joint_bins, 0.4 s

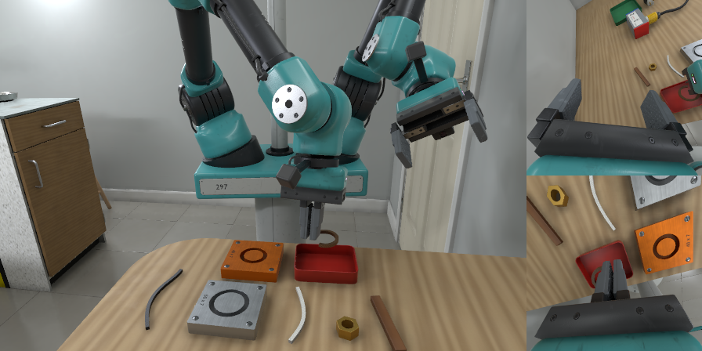R joints -24 49 99 131 -39 78, 565 47 876, 24 -9 -97, -29 -96 1, 4. L joints -8 19 137 11 -38 120, 562 231 1015, 88 -16 -44, -39 -78 -49, 94. Camera 1085 0 1165, -94 -5 -35, -4 100 -4

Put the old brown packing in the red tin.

126 131 126 128 128 130 0 128 128 128 128 128 128 255
